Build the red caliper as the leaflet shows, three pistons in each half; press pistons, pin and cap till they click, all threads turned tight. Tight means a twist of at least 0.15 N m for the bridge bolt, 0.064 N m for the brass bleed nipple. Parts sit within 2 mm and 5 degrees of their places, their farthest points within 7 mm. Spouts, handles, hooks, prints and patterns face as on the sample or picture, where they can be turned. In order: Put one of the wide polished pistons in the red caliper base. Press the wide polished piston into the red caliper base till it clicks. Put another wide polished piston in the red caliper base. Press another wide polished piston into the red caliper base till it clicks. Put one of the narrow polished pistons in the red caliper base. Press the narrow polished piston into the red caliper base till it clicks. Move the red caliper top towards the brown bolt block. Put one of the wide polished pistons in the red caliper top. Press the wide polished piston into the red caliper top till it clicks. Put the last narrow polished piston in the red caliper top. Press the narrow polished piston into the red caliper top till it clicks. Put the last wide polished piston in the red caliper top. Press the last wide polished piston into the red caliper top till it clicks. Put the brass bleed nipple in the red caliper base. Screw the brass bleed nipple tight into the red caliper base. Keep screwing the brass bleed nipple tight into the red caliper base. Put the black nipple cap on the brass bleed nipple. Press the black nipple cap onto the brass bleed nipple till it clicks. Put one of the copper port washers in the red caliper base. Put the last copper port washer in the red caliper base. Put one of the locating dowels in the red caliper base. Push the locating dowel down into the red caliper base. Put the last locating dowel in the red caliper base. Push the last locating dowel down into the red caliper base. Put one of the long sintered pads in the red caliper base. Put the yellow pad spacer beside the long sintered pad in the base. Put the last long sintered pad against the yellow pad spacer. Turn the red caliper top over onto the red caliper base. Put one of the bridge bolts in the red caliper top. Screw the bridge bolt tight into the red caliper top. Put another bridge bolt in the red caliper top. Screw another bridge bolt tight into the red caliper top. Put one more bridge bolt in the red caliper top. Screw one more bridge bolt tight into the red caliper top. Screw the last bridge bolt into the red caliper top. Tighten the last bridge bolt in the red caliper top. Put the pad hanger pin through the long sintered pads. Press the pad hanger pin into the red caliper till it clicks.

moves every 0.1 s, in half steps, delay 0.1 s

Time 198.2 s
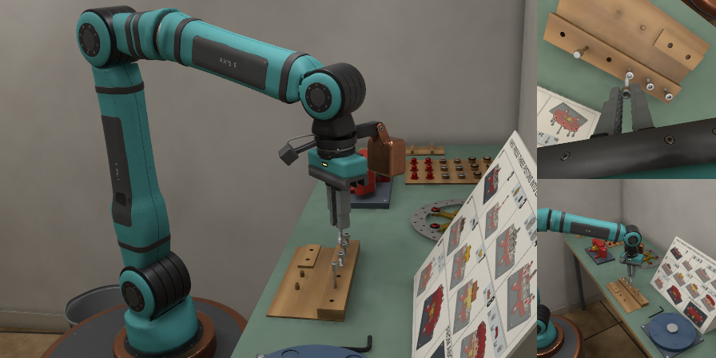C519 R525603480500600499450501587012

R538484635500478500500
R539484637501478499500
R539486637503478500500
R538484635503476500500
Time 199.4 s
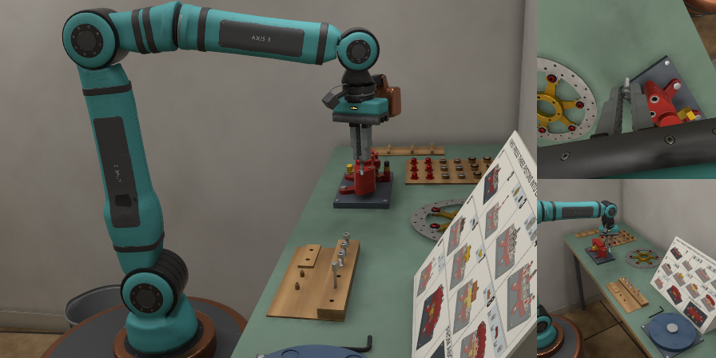C519 R546596548500600499421500561012

R538484635501478499500
R539484637500478500500
R541484635500478500500
R539486634501478501500
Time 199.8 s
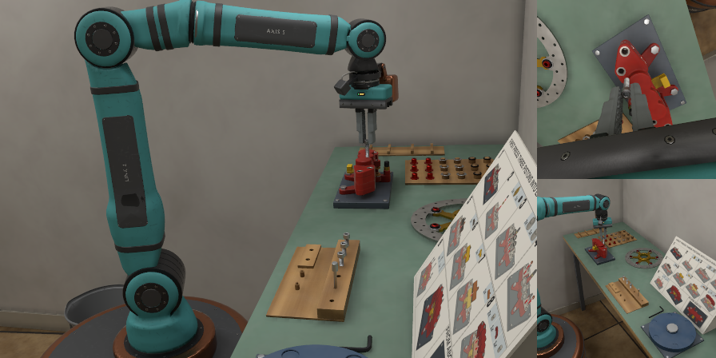C519 R553593571500600499413500550012

R538496630503478500500
R534508617503480500500
R524524583501486499500
R513532546501492499500
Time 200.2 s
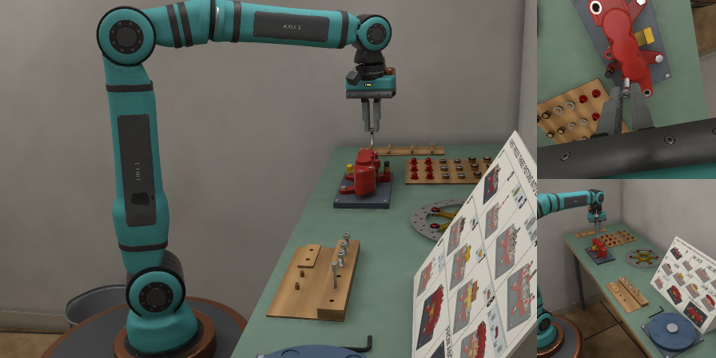C519 R559594591500600499408500539012

R504528516
hold
hold
hold
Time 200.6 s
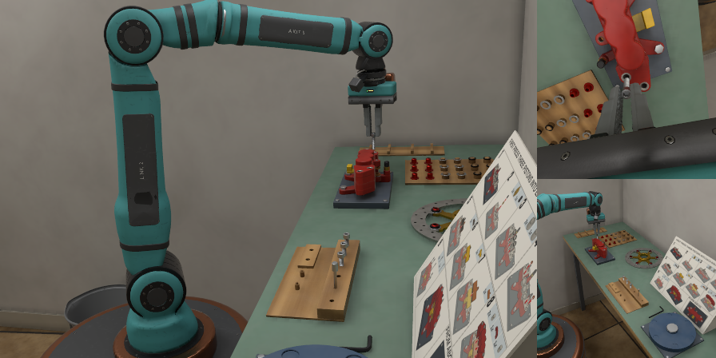C519 R560598593500600500407500538012

hold
hold
R499498499
R499498496
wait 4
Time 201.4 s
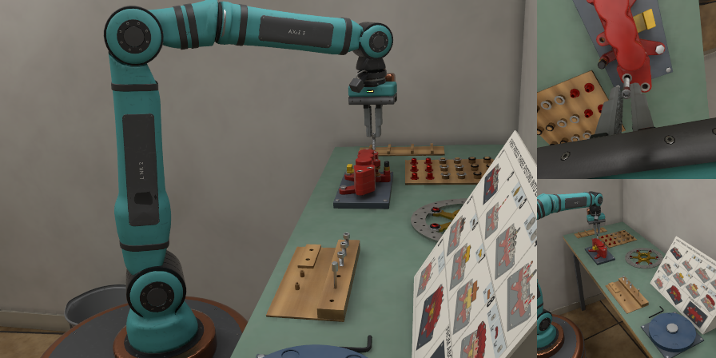C519 R560598592500600500407500538012

R496502498499500499500
R496506498499500496500
R496514498
R497522500
R499530499
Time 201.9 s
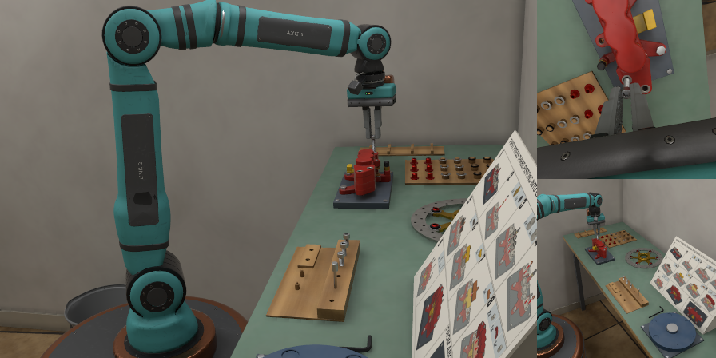C519 R559600592502600499408502538012

R499536499
R497536500
R497530500
R497518500
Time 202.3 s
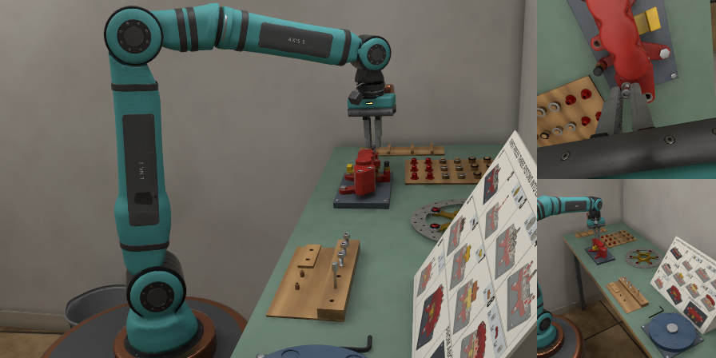C519 R559606592502600499408502538012

hold
hold
hold
R499502499500508500500
R499502499500542500500
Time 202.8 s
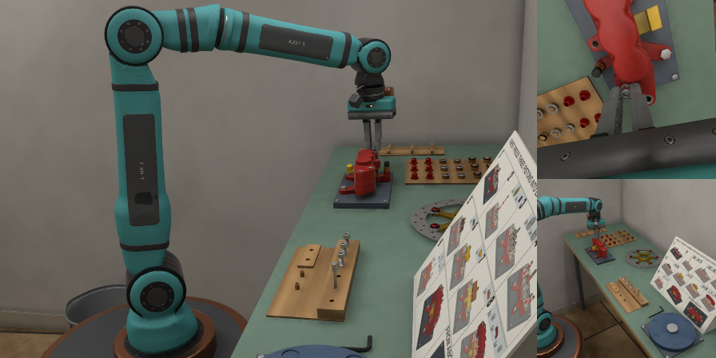C519 R560607592502600499408502539012

R499504499501576499500
R499504499501572499500
R499504499501544499510
R499502499500516500503
